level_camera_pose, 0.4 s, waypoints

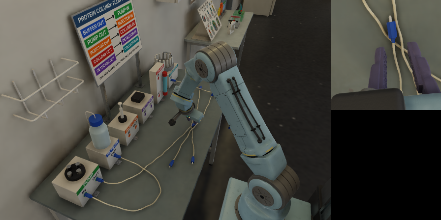R 107 767 847, 24 93 27, 76 -1 -65, 27. Base. Camera 821, -1 64 77, 100 2 0
R527692462524593527576499435027 B500500500

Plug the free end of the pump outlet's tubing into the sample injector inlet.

R528695463525593526573499432021
